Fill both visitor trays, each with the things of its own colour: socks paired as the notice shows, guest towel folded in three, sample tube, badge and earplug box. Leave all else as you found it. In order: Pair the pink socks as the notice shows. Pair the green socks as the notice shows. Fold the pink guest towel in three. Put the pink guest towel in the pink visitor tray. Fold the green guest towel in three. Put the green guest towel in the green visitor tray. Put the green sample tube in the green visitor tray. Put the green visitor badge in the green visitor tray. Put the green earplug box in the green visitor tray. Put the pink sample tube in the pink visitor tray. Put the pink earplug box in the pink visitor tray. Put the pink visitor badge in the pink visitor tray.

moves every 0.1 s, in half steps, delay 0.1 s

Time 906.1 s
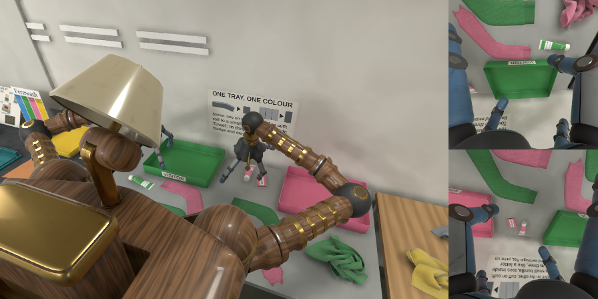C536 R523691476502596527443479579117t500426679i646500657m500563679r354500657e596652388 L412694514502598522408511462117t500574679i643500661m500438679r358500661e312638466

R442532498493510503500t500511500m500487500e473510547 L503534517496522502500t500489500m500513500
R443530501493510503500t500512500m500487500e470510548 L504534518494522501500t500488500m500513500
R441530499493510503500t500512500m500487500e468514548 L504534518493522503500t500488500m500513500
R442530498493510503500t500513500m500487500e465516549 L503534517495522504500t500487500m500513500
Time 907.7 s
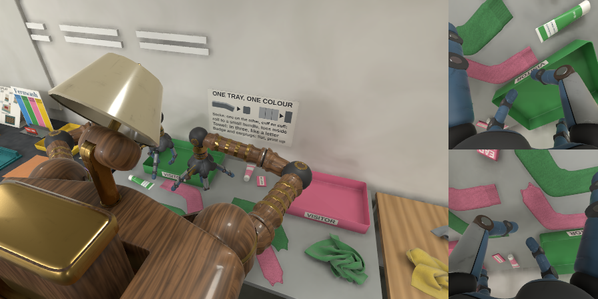C536 R471720477501600505473496596033t500471677i644500659m500524676r356500659e563661426 L415728531501600502402501520043t500533678i642500661m500471678r359500662e324656475

R451540499497506500500e461524523 L502542504498512503500r497500497
R461548499496504502500t500499501i501500499r499500499e465532517 L502542501498512503500i508500493r497500497
R472556497496504502500e476534510 L503542500499510502500i505500496r497500497
R482560497499506502500 L501542498m500498501
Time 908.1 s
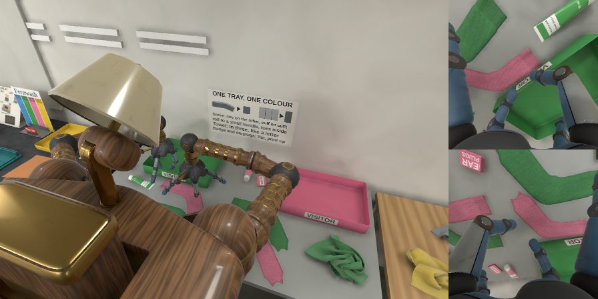C536 R461730478501600501478499597044t500468679i645500658m500531679r355500658e555667432 L415738532500600500404500529043t500532679i645500659m500469678r362500664e326661476

R491562496499504502500 L502542497
R498564496499502502500 L501542496
R501560498 L501538498r494500495e509522501
R502552497 L501534498e509518501
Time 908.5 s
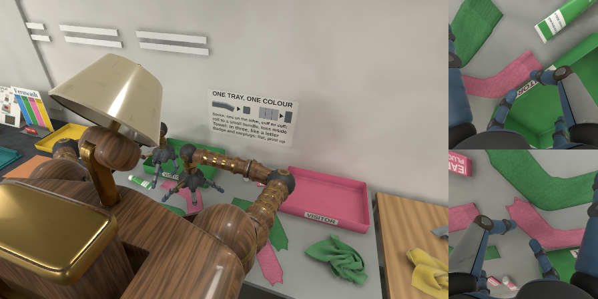C536 R458745478500600499480501598044t500468679i646500658m500532679r354500658e552675432 L415748532500600500405500530045t500532679i646500657m500468679r363500665e327667476

R502542497 L500528497e504512501
R501530498 L501520496r495500496e506512502
R500518497 L501510498r495500496
Lr495500496
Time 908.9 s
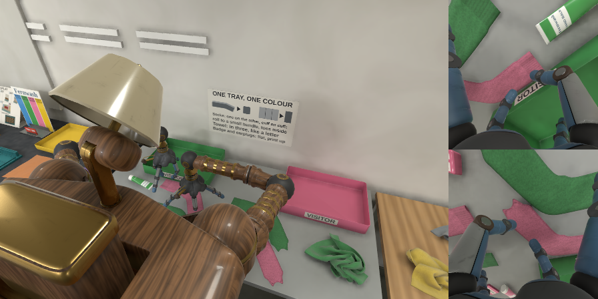C536 R459753478500600500480501598044t500468679i646500658m500532679r354500658e551681431 L415754532500600500405500530045t500532679i646500657m500468679r359500662e328670476

R502500497 Lr496500496
Lr497500497
hold
hold
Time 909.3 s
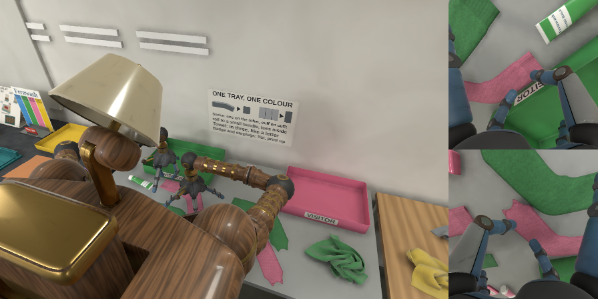C536 R459754478500600500480500598044t500468679i646500658m500532679r354500658e552681430 L415754532500600500405500530045t500532679i646500657m500468679r355500658e328670476

hold
L502498497
hold
L502496497
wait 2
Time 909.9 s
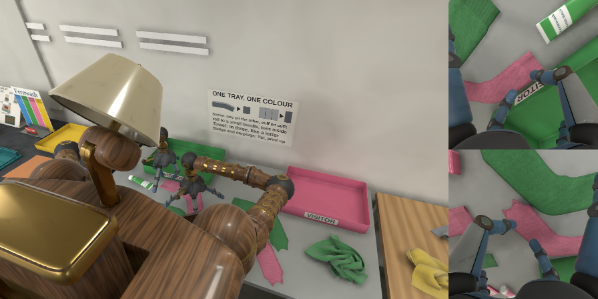C536 R459754478500600500480500598044t500468679i646500658m500532679r354500658e552681430 L415754532500600500405500530045t500532679i646500657m500468679r354500658e328670476

R504518498 L501518498
R504538498e498516496 L503538500
R502548497e496520495 L503546500
R502546497e496522495 L502544501
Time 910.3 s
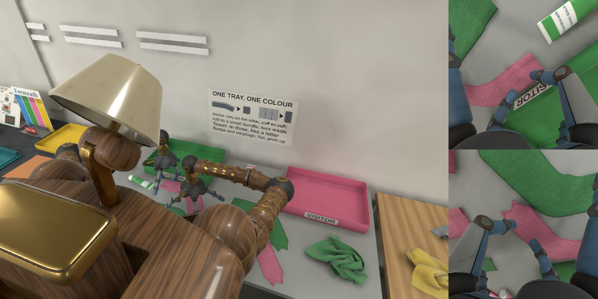C536 R459759478500600500480500598044t500468679i646500658m500532679r354500658e551683430 L416760532500600500405500530045t500532679i646500657m500468679r354500658e329673476

R502544497 L500544500
R502540497 L501540498
R502524497 L501522498
L501506498
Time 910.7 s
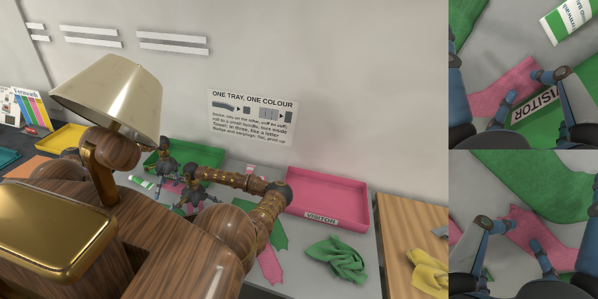C536 R459769478500600499480501598044t500468679i646500658m500532679r354500658e551688429 L416769532500600499405500530045t500532679i646500657m500468679r354500658e330678476

R500498497502500501500
hold
hold
R501500498 L501500498
R502502497 L502502497
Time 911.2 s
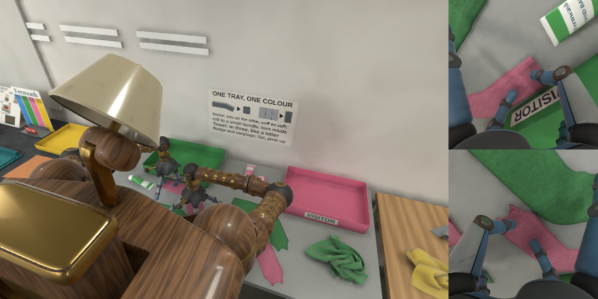C536 R459769478500600500480500598044t500468679i646500658m500532679r354500658e551689428 L416769533500600500405500530045t500532679i646500657m500468679r354500658e330679475

R502504497 L501502496
R500504497 L500502497
R500504497 L501504498
hold
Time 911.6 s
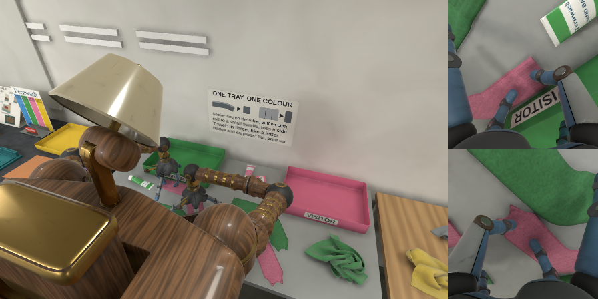C536 R459770478500600500480500598044t500468679i646500658m500532679r354500658e551689428 L416770532500600500405500530045t500532679i646500657m500468679r354500658e330680475

R501500498
R501500498 L500498497
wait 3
R501502498 L501500498
Rm500501500 L502502497
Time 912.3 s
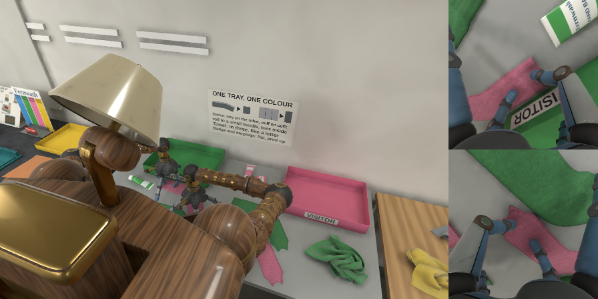C536 R459771478500600500480500598044t500468679i646500658m500532679r354500658e551690428 L416771532500600500405500530045t500532679i646500657m500468679r354500658e330680475

R502502497
R502504497t500499501
Rm500501501 L501502498t500501500
R501504498m500501501
Rt500498501
hold
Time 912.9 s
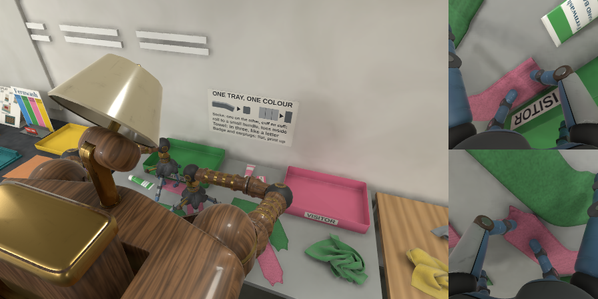C536 R459771478500600500480500598043t500469679i646500658m500532678r354500658e551690428 L416771532500600500405500530044t500532678i646500657m500468678r354500658e331680475

L500502497t500501501m500499501
Rm500502501
Rt500497501 Lm500498501
L501504498
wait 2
Rt500501501m500499501 Lt500498500m500502500
R502504501t500504501m500496501 L502502497t500495500m500504500
R500504503t500504500 L505502496
R500504503t500505500m500495500 L505502496t500496500m500504500
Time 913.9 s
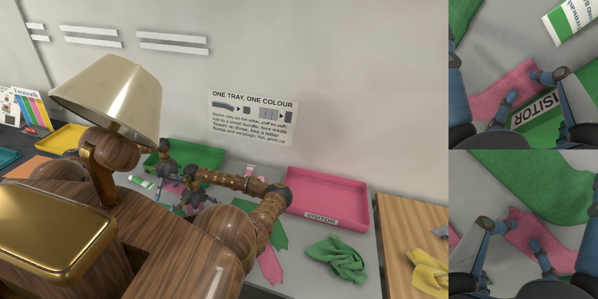C536 R459771478500600500480500598039t500471679i646500658m500529679r354500658e550690428 L416771532500600500405500530039t500529679i646500657m500471678r354500658e331680475

R500504503t500505500m500495500 L506502495t500496500m500504500
R500502503m500495500 L508502496t500496501m500504501
R500504503t500504500m500496500 L508500496t500496501m500504501
R500504503t500504500m500495500 L506500495t500496501m500504501
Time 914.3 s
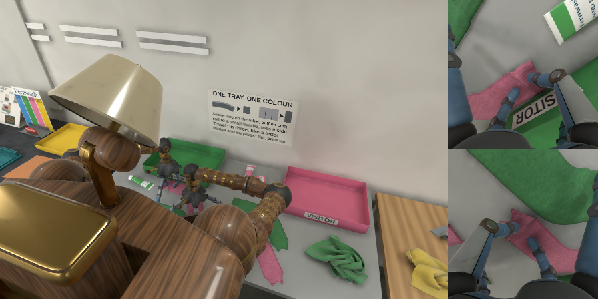C536 R459771479500600500480500598027t500477679i646500658m500523679r354500658e550690428 L417771532500600500405500530028t500523679i646500657m500476678r354500658e332681476

R500504503t500504500m500496500 L506502495t500495500m500505500
R500504503t500504501m500496501 L508502496t500495500m500505500
Rt500504501m500496501 L508502496t500495500m500505500
R500504503t500504501m500496501 L507502497t500495500m500504500
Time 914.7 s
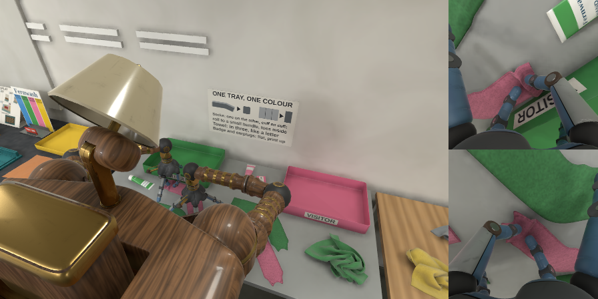C536 R459771481500600500480500598015t500483678i646500658m500518678r354500658e549690429 L419771532500600500405500530016t500517679i646500657m500482679r354500658e332681476

R500504503t500504500m500495500 L505502496t500496500m500504500
R500506503t500505500m500495500 L505502496t500496500m500504500
R500504503t500504500m500495500 L508502496t500496500m500504500
R499504502t500504501m500496501 L508502496t500496500m500504500
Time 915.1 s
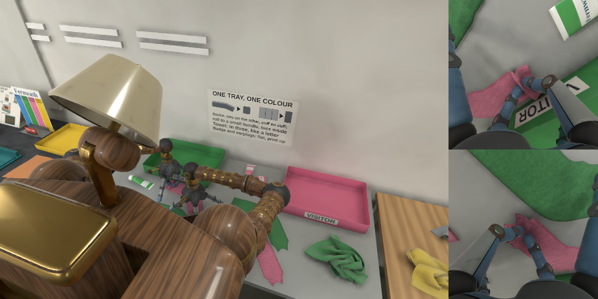C536 R458771482500600500480500598003t500489678i646500658m500512678r354500658e548690429 L420771531500600500405500530005t500511678i646500657m500487678r354500658e333681476

R499504502t500504500m500496500 L505502496t500496501m500504501
Rt500499500m500494501 Lt500501500m500505500
Rt500502499m500493501 L504504498m500504500
R501506498t500514492i497500503m500483489r503500503 Lt500487493i497500503m500517490r503500503
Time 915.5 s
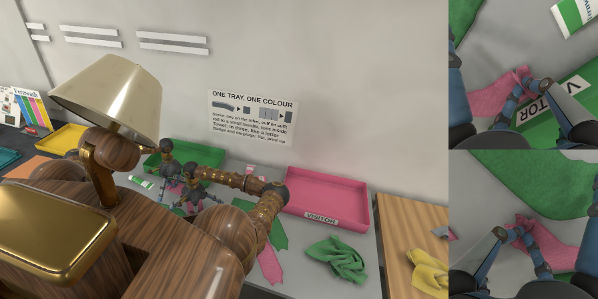C536 R458771483500600500480500598000t500489680i646500658m500508680r354500658e548689430 L420771531500600500405500530002t500511680i646500657m500489680r354500658e333681476

Rt500526484i494500505m500470475r506500505 L501504498t500475485i493500506m500530478r508500506
Rt500535476i492500506m500460462r508500506 L500502497t500467478i493500506m500540466
R502504497i492500506m500460464r508500506 Li492500506r508500506
Rt500531478i492500506m500460466r508500506 Li492500506r508500506
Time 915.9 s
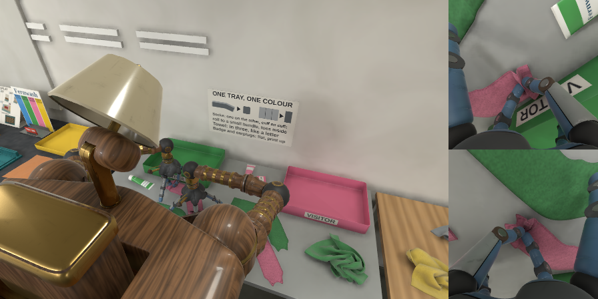C536 R458771483500600500480500598000t500492679i639500663m500506679r361500663e548690430 L420771531500600500405500530000t500510680i640500662m500490679r362500664e333681477

Ri492500505r508500505 Li492500506r508500505
Ri492500505r508500505 Li492500505r508500505
Ri492500505r508500505 Li492500505r508500505
Ri492500505r508500505 Li492500505r508500505
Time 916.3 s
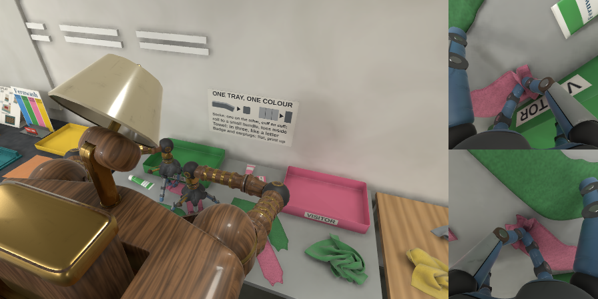C536 R458771483500600500480500598000t500494678i630500669m501505678r370500669e548690430 L420771531500600500405500530000t500509680i631500669m500490679r371500669e333681477

Ri492500504r508500504 Li492500505r508500505
Ri492500504r508500504 Li492500505r509500504
R500500497i493500504r507500504 Li494500503r508500504
R500492497 L502494497
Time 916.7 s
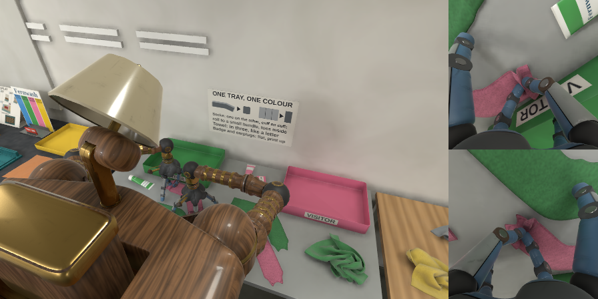C536 R458771483500600500480500598000t500494678i621500674m501506678r379500674e548690430 L420771531500600500405500530000t500509680i622500675m500490679r381500675e333681477

R502482497i496500502r504500502 L502482497
R502468497 L501468498i498500501
R500458497i498500501r502500501 L501458498i497500501
R500454497 L500452497
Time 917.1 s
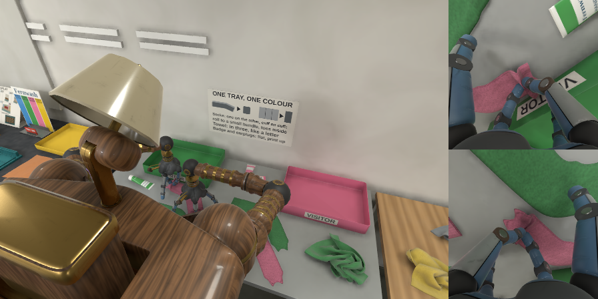C536 R458766483500600500480500598000t500493678i616500677m501506678r384500677e549688430 L421767531500600500405500530000t500509680i619500676m500490679r384500677e333680477

R500452497e500472510 L500450497e501474506
R501450498 L501450498i499500500e498470506
R501450498 L501450498
R502450497 L502450497
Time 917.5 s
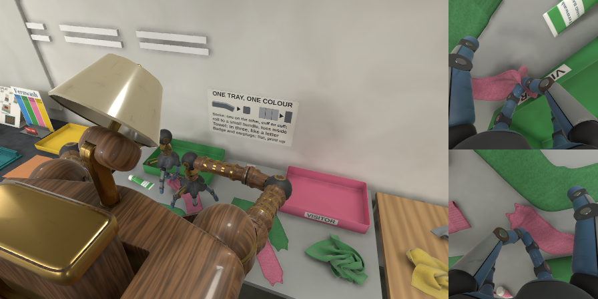C536 R458756482500600500480500598000t500493678i616500677m501506678r384500677e550682431 L420756531500600500405500530000t500509680i616500677m500490679r384500677e331673477

R501448498 L502448497
R501450496t500526481i496500501m499465471r504500501 L500450497
R500452497t500520486i491500503m499473479r509500503e496472509 L501450498
R500458497t500513491i491500503m499481486r509500503 L501456498
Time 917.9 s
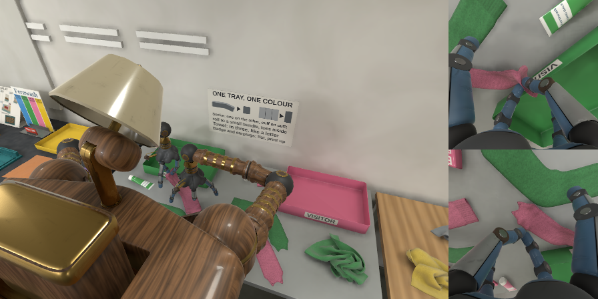C536 R458744482500600500480500598000t500493678i614500678m501506678r387500678e550678432 L420745531500600500405500530000t500509680i615500677m500490679r384500677e330669478

R501464498t500507495i491500503m499490493r509500503 L502464497
R501472498t500500498i495500502m500499498r505500502 L502472497e506486505
R501480498i508500497m500500499r492500497 L501478498e506488505
Rt500500499i517500493r483500493 L501488498e505494504
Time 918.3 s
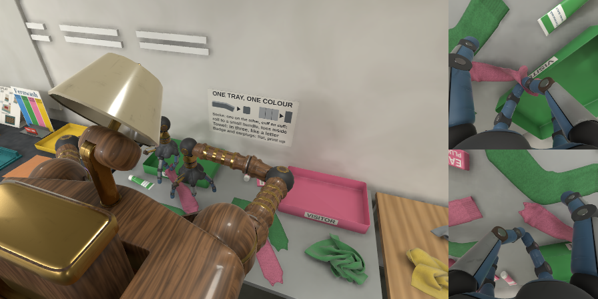C536 R458737482500600500480500598000t500492678i604500681m501507678r396500681e550673433 L421738531500600500405500530000t500509680i615500677m500490679r384500677e330664478

R502496497t500501499i520500491r480500491
Ri516500492r484500492
Ri511500495r489500495
R500500497t500502499i507500496r493500496 L501498496
